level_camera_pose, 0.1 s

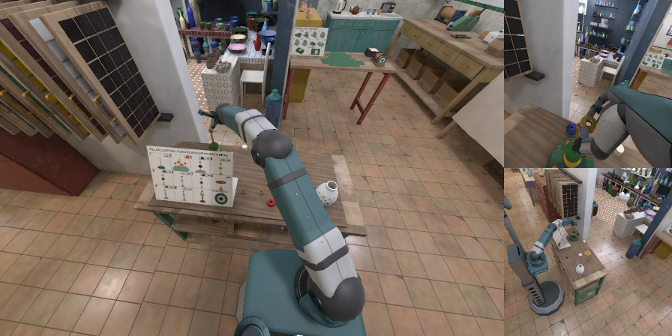R -212 563 715, -50 87 5, 11 0 99, 14, tips 18 26 107, 17 66 108, 6 45 64. Base. Head 7 52. Camera 847, 0 79 62, 100 0 0
R447641429450587505511500599014t500500500i500500500m500500500 B500500500 E500500

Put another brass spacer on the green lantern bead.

R444642430450587505510500600010t500501499i501495498
